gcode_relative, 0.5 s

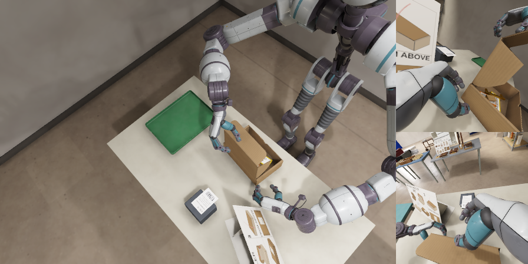R 681 -51 1083, -19 70 -69, 93 -9 -34, 46, tips 22 25 153, 30 91 155, 6 92 155. L 660 160 854, -48 -67 -57, -81 58 0, 46, tips 21 -25 153, 30 -91 155, 6 -91 155. Base. Camera 1093 351 2291, -25 -41 -88, -74 67 -10

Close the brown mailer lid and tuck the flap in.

T1 G91 G1 X-0.2 Y1.9 Z0.3 A0.0 B0.0 C0.0 S46.4
T2 G91 G1 X-7.9 Y-23.1 Z-20.5 A-0.2 B-0.1 C-2.1 S46.3
